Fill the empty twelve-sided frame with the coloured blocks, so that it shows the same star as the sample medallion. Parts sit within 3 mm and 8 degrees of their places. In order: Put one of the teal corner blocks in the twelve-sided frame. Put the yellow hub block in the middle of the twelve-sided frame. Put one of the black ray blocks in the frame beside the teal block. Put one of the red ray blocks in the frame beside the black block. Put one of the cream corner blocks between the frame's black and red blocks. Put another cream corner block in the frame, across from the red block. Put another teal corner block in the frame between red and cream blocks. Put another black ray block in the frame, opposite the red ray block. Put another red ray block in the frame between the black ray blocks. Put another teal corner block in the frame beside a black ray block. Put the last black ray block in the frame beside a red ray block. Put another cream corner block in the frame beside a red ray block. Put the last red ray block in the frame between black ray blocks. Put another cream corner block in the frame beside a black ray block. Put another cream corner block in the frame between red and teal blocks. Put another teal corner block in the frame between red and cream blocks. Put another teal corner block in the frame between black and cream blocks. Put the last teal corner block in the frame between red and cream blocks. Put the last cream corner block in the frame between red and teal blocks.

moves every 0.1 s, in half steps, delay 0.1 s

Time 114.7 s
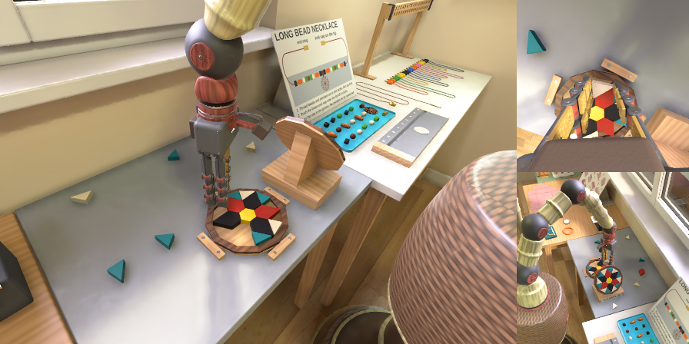C540 R482597347500600500525501597034e541443328

R506510500
R507506498
R504502499502500501500
hold
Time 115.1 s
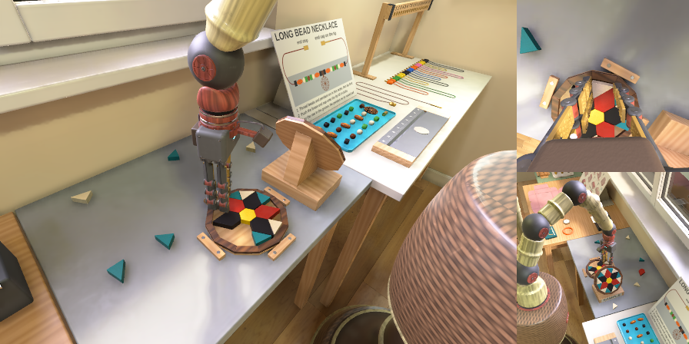C540 R483601347500600499525501597034e540444329

hold
hold
R503496499500500500505
hold
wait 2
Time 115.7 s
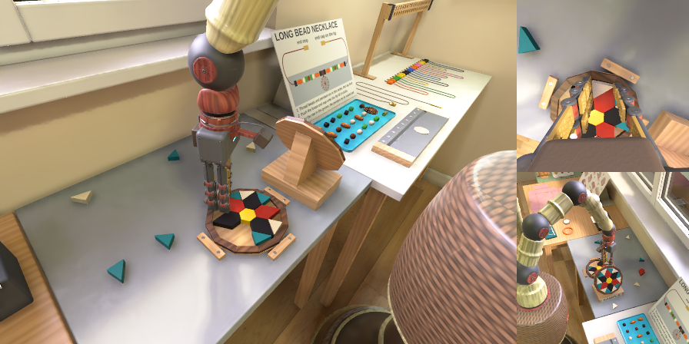C540 R483601347500600500525500597034e540445329

hold
hold
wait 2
R503486499500500500509
R502474501
